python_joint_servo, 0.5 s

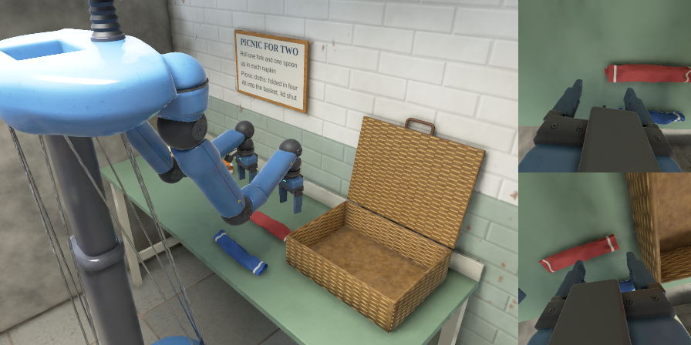R joints -13 21 89 0 -110 23, 546 -106 968, 0 0 -100, -16 -99 0, 78. L joints -9 20 91 0 -111 0, 545 142 968, 0 0 -100, -16 -99 0, 78. Torso joints 775. Base. Camera -353 -995 1772, 57 67 -47, 75 -66 -3
right.servo_j([-0.231, 0.375, 1.551, 0.000, -1.924, 0.395])
right.gripper.move(0.078)
left.servo_j([-0.156, 0.354, 1.584, 0.001, -1.936, -0.003])
left.gripper.move(0.078)
torso.move(0.775)
base.move(0.000, 0.000, 0.000)

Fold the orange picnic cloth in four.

right.servo_j([-0.230, 0.379, 1.558, 0.001, -1.934, 0.230])
right.gripper.move(0.081)
left.servo_j([-0.154, 0.358, 1.590, 0.001, -1.947, 0.164])
